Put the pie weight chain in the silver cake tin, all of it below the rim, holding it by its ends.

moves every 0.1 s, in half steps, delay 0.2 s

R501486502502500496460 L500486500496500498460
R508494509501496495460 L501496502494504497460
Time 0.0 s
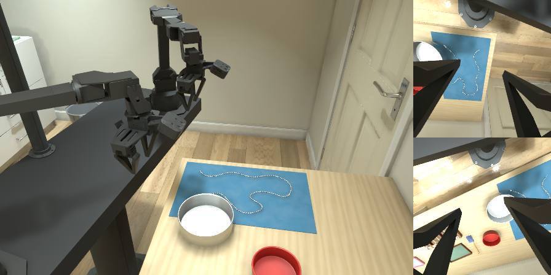C533 R463618393499600499534501594066 L490614465500600501535499594066

R519504524500492493469 L502512503491512493477
R533520545498484489500 L506534506487522489500
R548534569496476486500 L508548509480530486500
R557546582495472484500 L508560509476536484500
R562552589495470484500 L510568508475538482500
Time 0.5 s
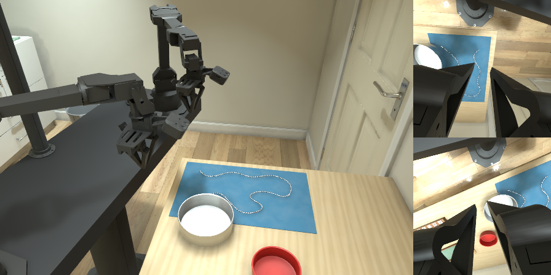C533 R465621396500600498530502595017 L490621465502600500542499591026

R564556585496470481500 L510570506477538481500
R563558579496470481500 L512570500477538481500
R561560576496470481500 L513572495477538481500
R558564571496470481500 L514572492474538480500
R557570566496470481500 L516572488474538480500
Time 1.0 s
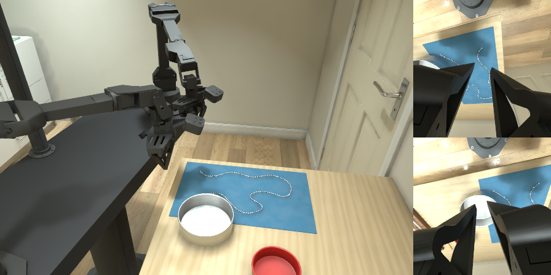C533 R476636412510599494510505599017 L492639467510599486565504576026

R555576563496470481500 L519574484475538482500
R554580556497470483500 L519578482478538483500
R551584547497472483500 L517586478481538483500
R546580535497472483500 L515582478481536483500
R540574525497476483500 L511572475483532487500
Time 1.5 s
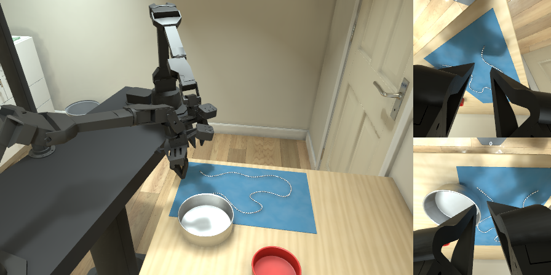C533 R487656424521598492488511599017 L495658464516593467586503550026

R532556519498480485500 L508556479487524489500
R523538512498484489500 L509538483489514493500
R513522506 L507522489493508495500
R507508505500494496500 L505508493
hold
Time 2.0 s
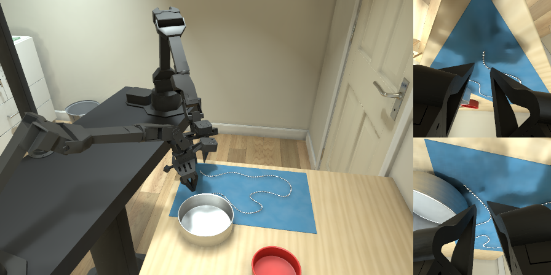C533 R492670427528596493476515596017 L496670460516589457594500533026

R502492503
hold
hold
R506494499502498496500 L503502494497498499500
R513502490 L505510485496498498500
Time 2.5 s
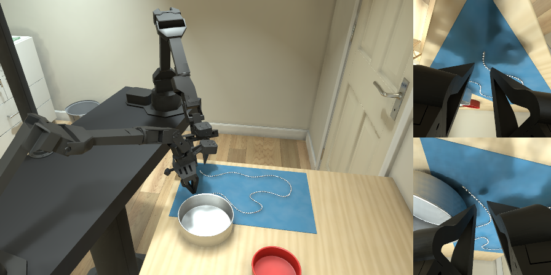C533 R492671427529596492475515596017 L496670460516589456594499533026

R516510484504496495500 L507516480
R518514480 L506518478498498497500
R518514483 L505516476
R513512490 L504512479
R508512498 L503510482
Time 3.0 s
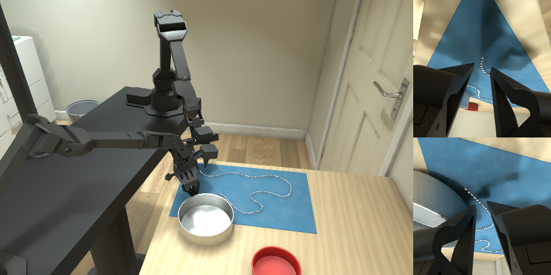C533 R494674424530595494474514595017 L497675459517589458593499536026

R504512500 L504506484
R504508500 L503504485
R505506501 L504502486
R504496500 L502498487
R504484500 L500490488496502498500
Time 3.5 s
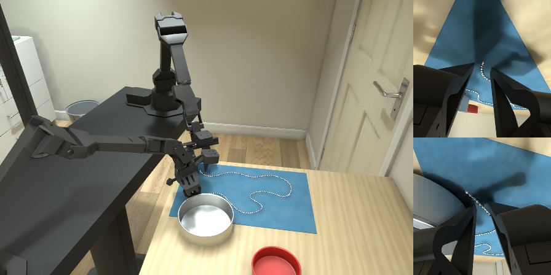C533 R494678424530595494473514595017 L497677458517589457594499535026

R504480500 L500486488
R504478500
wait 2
R504478500501500497483 L501486490496502498475
hold
L500486488
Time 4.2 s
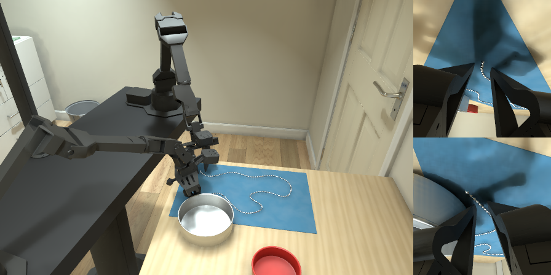C533 R494677424530595494473514595017 L497677458517589457594498535026

R505478501
R506474503 L501480490
R509452511 L504460500
R513424522502500496500 L509434511495500499500
R519386540507500491500 L514396524489500497500
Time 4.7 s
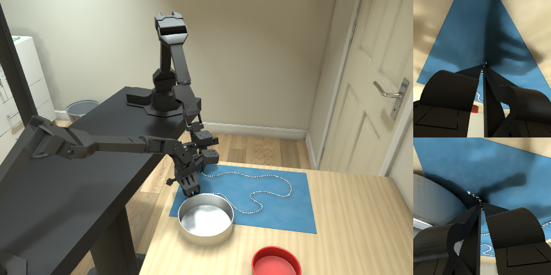C533 R494677423529595493473515595004 L497677459517589458594498534004

R523354556511500487500 L521368536484500496500
R523332563518500483500 L522354541477500493500
R523314563522500478500 L519348540474502492500
R518302554525502476500 L509344532472502491500
R511298547526502473500 L500340523469502490500
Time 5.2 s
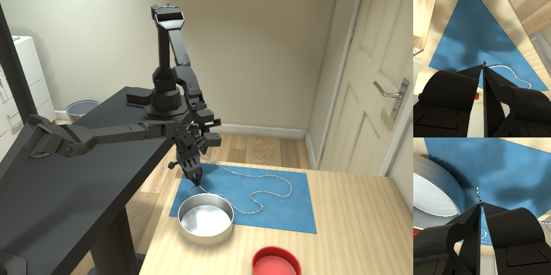C533 R496660431532595496475513596004 L500656466519585450595497532004

R500296535526502473500 L493338509469502490500
R490294527528502472500 L488336495469504490500
R479294512526502473500 L486336480469504490500
R474294499526502473500 L484328468467506487500
R470300485526502473500 L477330458467506487500
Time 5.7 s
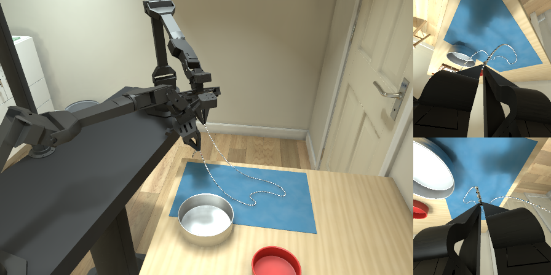C533 R496634436542590506477504597004 L499631468522575437595498531004

R469312474525502476500 L475332450467506487500
R471322466525502476500 L478336446467506487500
R475328461525502476500 L480338442467506487500
R484330454525502476500 L488336440466506485500
R493332444525502476500 L494336434466506485500
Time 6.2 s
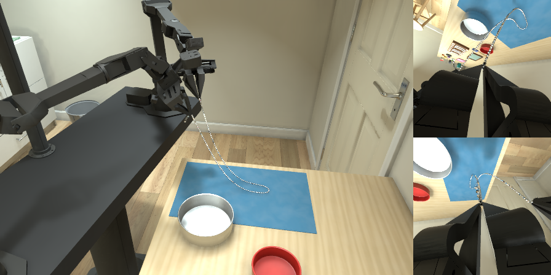C533 R491603434554582518478494597004 L495603459524561424596497528004

R500334440524502477500 L503344426469506486500
R505328437525504476500 L509352421470506488500
R511326436526504473500 L517356418471506489500
R517328434526502473500 L521358418471506489500
R524334430527502470500 L529364418471506489500
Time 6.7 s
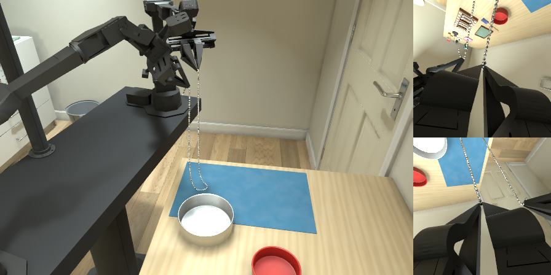C533 R492576424564572528478483596004 L496572444525540412597494525004

R527342428527502470500 L537370420471504489500
R529362427526502469500 L545388423474504492500
R529386427522502471500 L547406426478502494500
R527414428516502476500 L544432428
R518426427 L537450432489500497500
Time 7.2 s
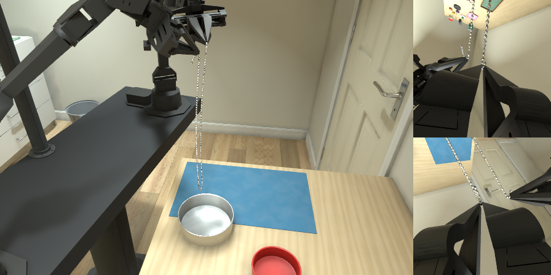C533 R499556413573558535476473593004 L502553428524525406597492522004

R505434430 L524466437
R494442434506500490500 L513472444
R482446441504500495500 L498474453
R470452448502500499500 L482474462
R456454456500498500500 L467474471
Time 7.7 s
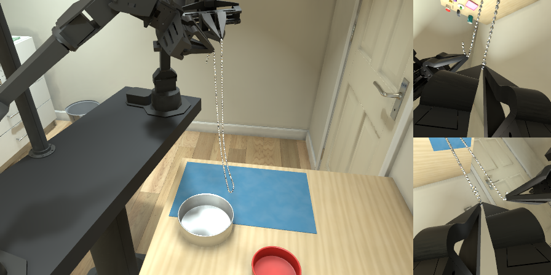C533 R506551400576554537476471593004 L509548414524522405597492523004

R447452464502498499500 L460474479
R443454473 L459474489
R449464481502500496500 L466476497
L477476504
hold
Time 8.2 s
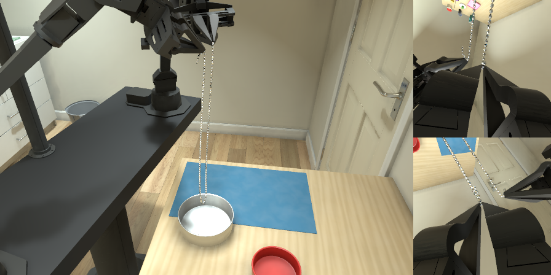C533 R500550394573558536477471593004 L503548408524522405597492522004

R481470495
hold
hold
hold
hold
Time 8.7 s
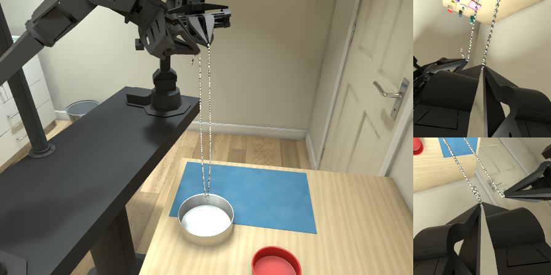C533 R499550393573558536477471593004 L502549407524522405597491522004

L494470510
hold
hold
hold
hold
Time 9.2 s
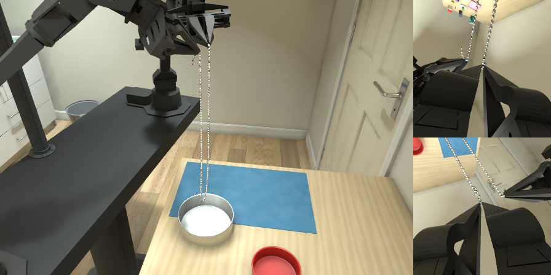C533 R499550393573558536477471593004 L502549407524522405597491522004

hold
hold
hold
hold
hold
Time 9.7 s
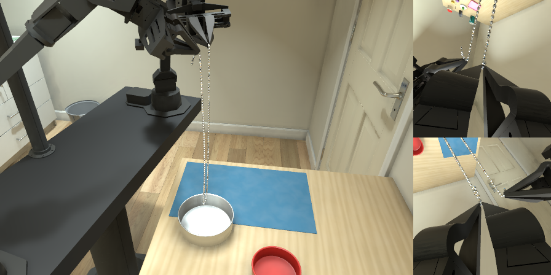C533 R499550393573558536477471593004 L502549407524522405597491522004

hold
hold
hold
hold
hold
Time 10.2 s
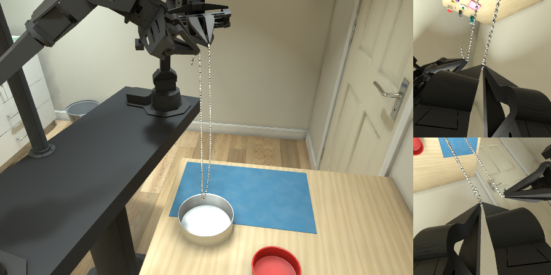C533 R499550393573558536477471593004 L502549407524522405597491522004

hold
hold
R484486496501500495500 L496488509497500499500
R486508496501500497500 L499508510500500500500
R489538497500498500500 L499542510505502501500
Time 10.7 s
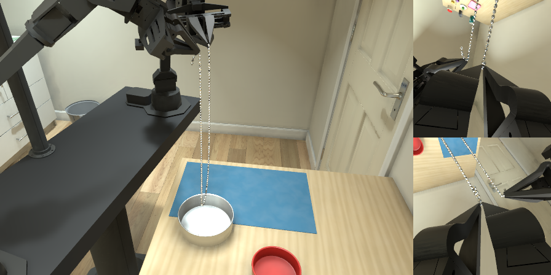C533 R499550393573558536477471593004 L502549407524522405597491522004

R490562499498498501500 L499558514508502502500
R490584499498498504500 L499566519511502503500
R491598496497500506500 L501576518512500505500
R492608498495500507500 L499586514514500504500
R495612499495498507500 L495592512514500504500
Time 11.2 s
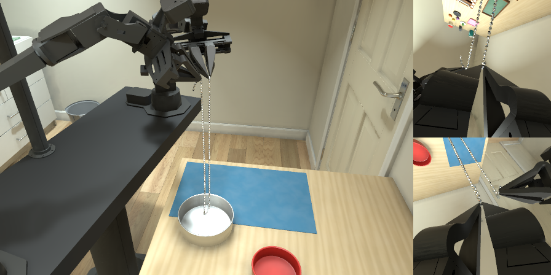C533 R499566393569563535478473594004 L502568406522534408598492520004

R495614499495498507500 L495592512514500504500
R493614500497498506500 L497596511516502504500
R495618499498500508500 L498600508516502504500
R497624499496500509500 L500612504519502505500
R499630503494500510500 L504628500520500507500
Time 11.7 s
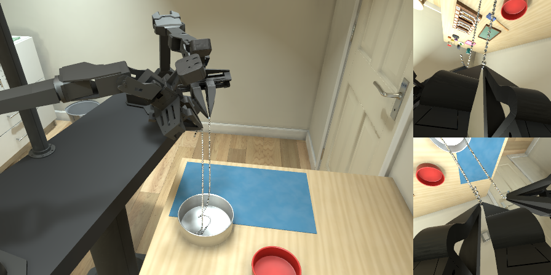C533 R499597393562572531481475595004 L502595407519550415598493518004

R499636503494498513500 L508632498522500506500
R500634504495498512500 L509632495522500506500
R502632503495498512500 L509632495522500506500
R503632505495500512500 L506632494522500506500
R505632504494500513500 L504634495520500507500
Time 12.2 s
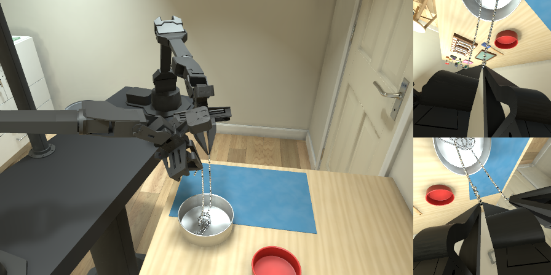C533 R499623393555579529482477596004 L502622407516563424599494516004

R505634504494498510500 L502634496519502505500
R505634504495498507500 L501630497514502504500
R503624505498498504500 L502616496
R503608505 L503600498
R501584506 L505578497
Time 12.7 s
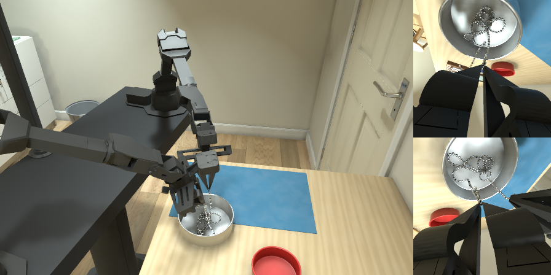C533 R499654393547585525484480597004 L502654406512575435599496514004

R501562506 L506556494497498499500
R500540507 L506534494
R501524506 L506518494
R501510506
hold
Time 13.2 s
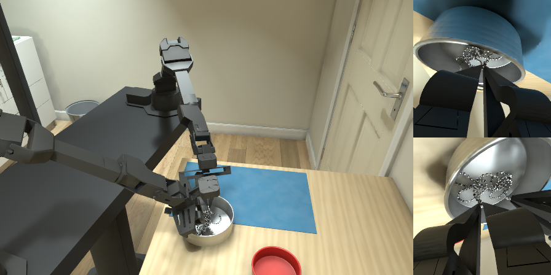C533 R499668393547585525484480597004 L502668406512576436599496514004

hold
hold
hold
hold
hold
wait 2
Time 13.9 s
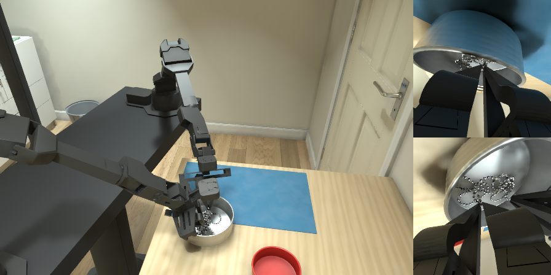C533 R499669393547585525484480597004 L502669406512576436599496514004

hold
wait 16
R503492505501500497516 L503486494497500499516
hold
hold
hold
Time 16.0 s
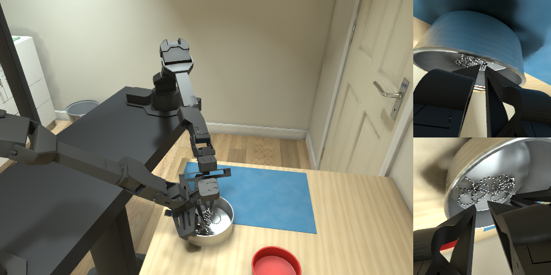C533 R499669393547585525484480597020 L502669406512576436599496514019

R500482504 L502472496
R497462502 L502452499
R488430495 L501420509
R475388489502498496500 L498378524
R463358480 L498342540
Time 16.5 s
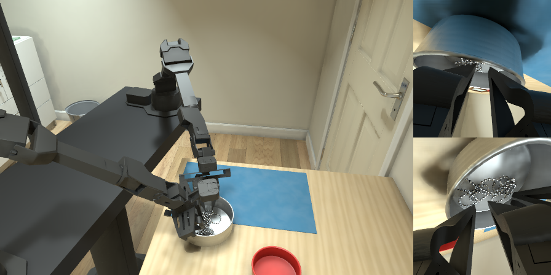C533 R498670393545586524485481597020 L502670407512577437599497514020

R445352470 L497330558
R432360459 L493342576
R422370453 L491356587
R423390455 L491374587
R430414460 L489396576
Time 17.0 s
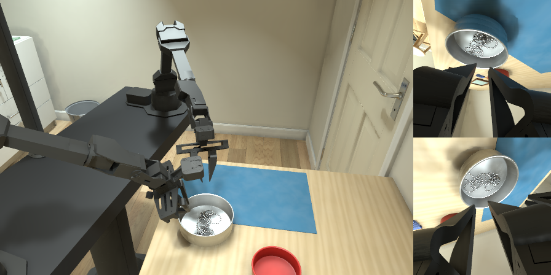C533 R488648388545585525484480597020 L500649418511577437599497514020

R448440470 L491420556
R470460480
hold
L500464504
hold
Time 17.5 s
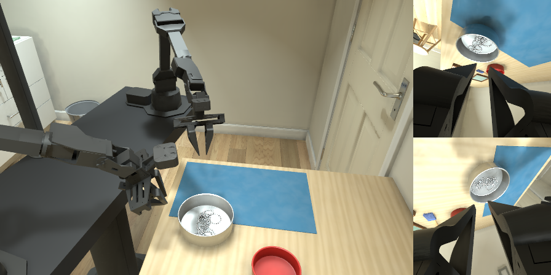C533 R477636382546585525484480597020 L498637430512577437599496514020

hold
hold
hold
hold
hold
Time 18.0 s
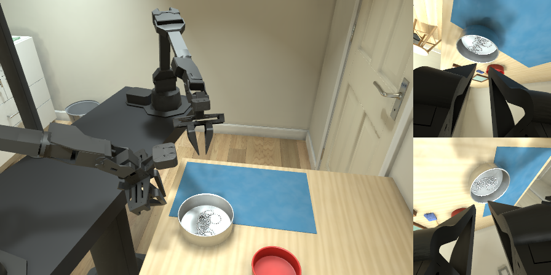C533 R477636382545585525484480597020 L498637431512577437599497514020

hold
hold
hold
hold
hold
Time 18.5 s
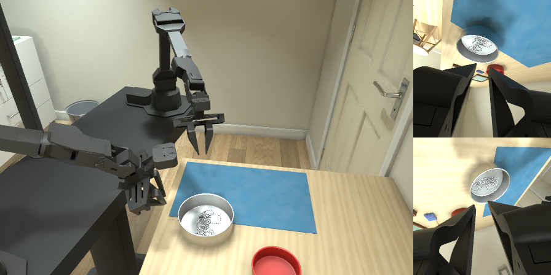C533 R477636382545585525484480597020 L498637431512577437599497514020

done
